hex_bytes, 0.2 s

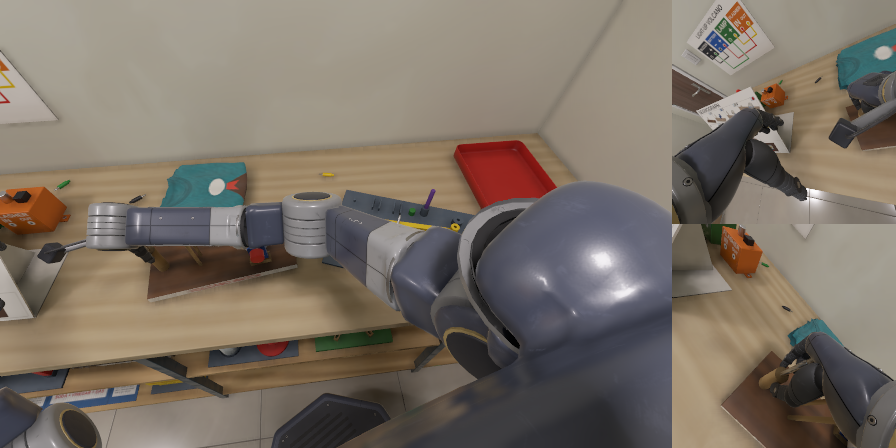R -418 574 353, -6 100 -3, -50 0 87, 15, tips 16 25 125, 15 66 126, 6 45 70, -10 41 63, -22 40 56. L -525 415 214, 0 100 0, 57 0 -82, 96, tips 15 12 123, 21 -106 124, 4 -106 125, -13 -107 122, -28 -104 102. Base. Camera 674, 0 80 60, 100 0 0

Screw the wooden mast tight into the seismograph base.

800800800800800800CF279780B80185E7F9801800800800800800800800800800800800800800800800000800800800800800800800800800800800800800800800800800800
